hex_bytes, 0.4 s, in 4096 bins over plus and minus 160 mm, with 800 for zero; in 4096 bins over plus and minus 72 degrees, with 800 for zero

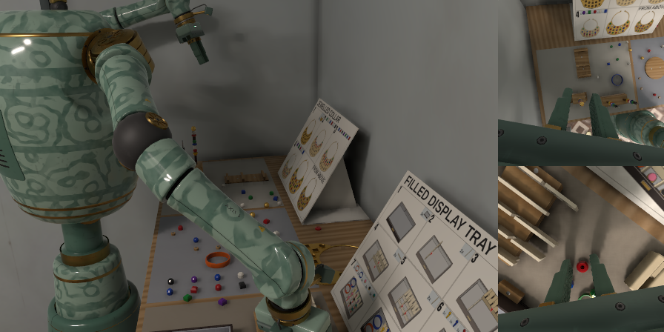R 64 575 669, 14 97 21, 82 1 -58, 26. L -160 183 1643, 38 92 -10, -24 0 -97, 26. Base. Camera 591, -1 32 95, 100 4 0

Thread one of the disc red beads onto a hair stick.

7FE7F9814800800800E15800800800800800800C28800800800
